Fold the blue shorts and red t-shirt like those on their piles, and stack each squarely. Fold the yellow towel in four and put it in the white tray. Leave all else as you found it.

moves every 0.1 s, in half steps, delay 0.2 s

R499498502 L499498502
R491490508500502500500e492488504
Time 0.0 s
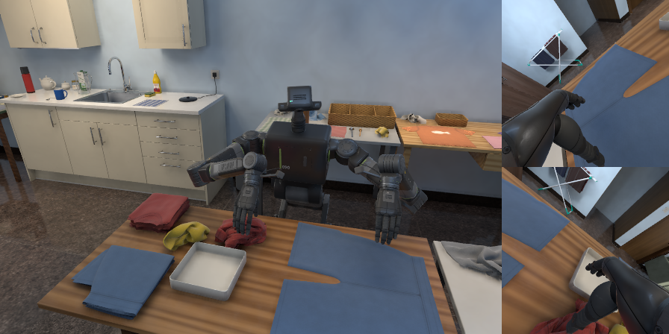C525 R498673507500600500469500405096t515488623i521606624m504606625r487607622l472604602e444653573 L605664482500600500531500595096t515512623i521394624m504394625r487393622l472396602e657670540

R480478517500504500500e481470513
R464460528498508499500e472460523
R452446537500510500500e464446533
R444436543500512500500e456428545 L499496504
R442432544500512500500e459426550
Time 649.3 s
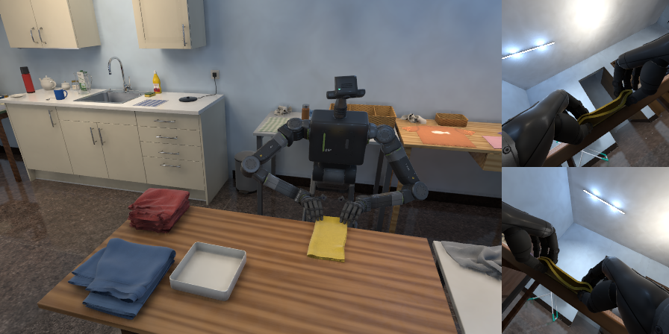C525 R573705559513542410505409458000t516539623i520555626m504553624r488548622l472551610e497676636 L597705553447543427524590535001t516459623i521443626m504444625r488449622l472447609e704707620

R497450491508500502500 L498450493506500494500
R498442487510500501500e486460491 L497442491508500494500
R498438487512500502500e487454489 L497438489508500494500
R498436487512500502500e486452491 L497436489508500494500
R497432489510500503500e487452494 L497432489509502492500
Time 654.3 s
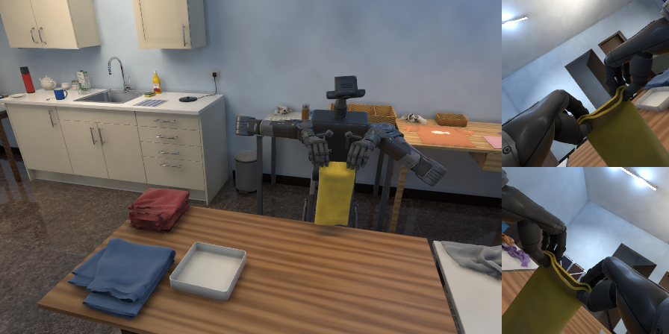C525 R569632545510570430510429430000t518538624i523554626m504551624r488547622l473549610e492620634 L594632539458570443541571557000t516459623i521443625m504444625r488449622l472447609e692657574

hold
B502498500
B505492500
B510483499
R494500500 B515475498
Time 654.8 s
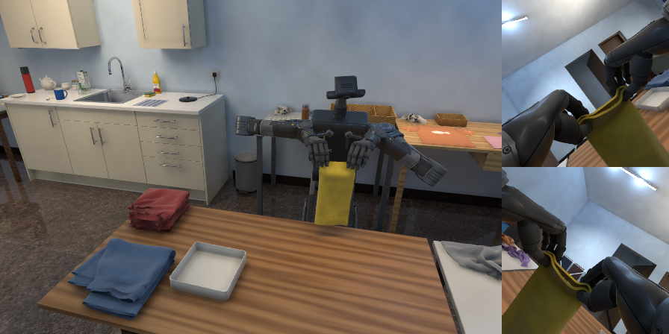C525 R569632544510570430510429430000t518538624i523554626m504551624r488547622l473549610e490620633 L593632538457570443541571557000t516459623i521443625m504444625r488449622l472447609e690657573

B520467498
B524460498
B527454498
B531449497
B534445497
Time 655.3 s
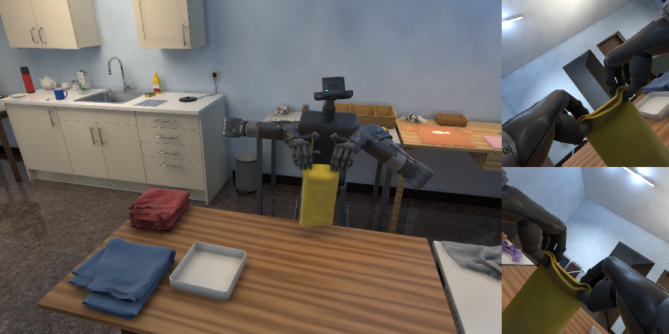C525 R547632538510570430509429430000t518538624i523554626m504551624r488547622l473549610e470620628 L571632532457570443542571557000t516459623i521443625m504444625r488449622l472447609e669657567

B535442496
B536440496
B536439496
B537439497
B536441497
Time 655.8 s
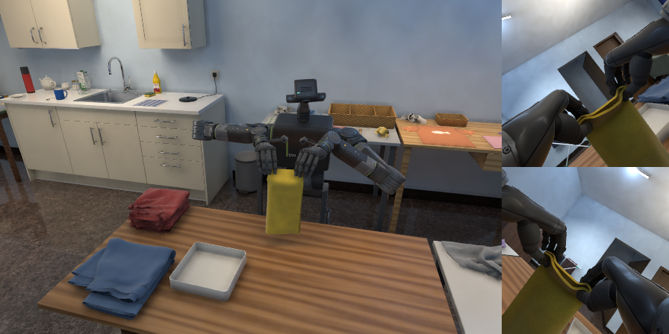C525 R511632529509570430508429430000t518538624i523554626m504551624r488547622l473549610e435620620 L535632522457570444542571556000t516459623i521443625m504444625r488449622l472447609e634657556

B533445497
B531448497
B528453497
B525459498
B521466498
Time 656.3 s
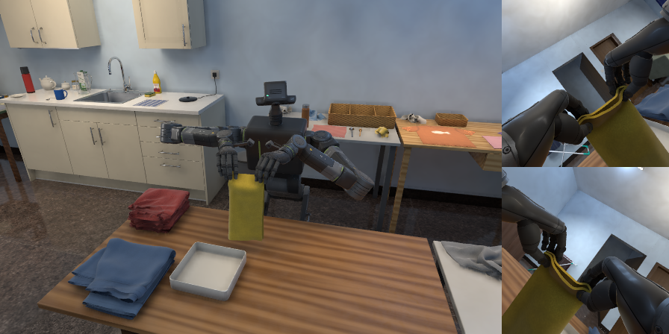C525 R477632521508570429507429430000t518538624i523554626m504551624r488547622l473549610e403620612 L501632514456570444543571555000t516459623i521443625m504444625r488449622l472447609e601657546

B516473499
B511482499
B506491499
hold
hold
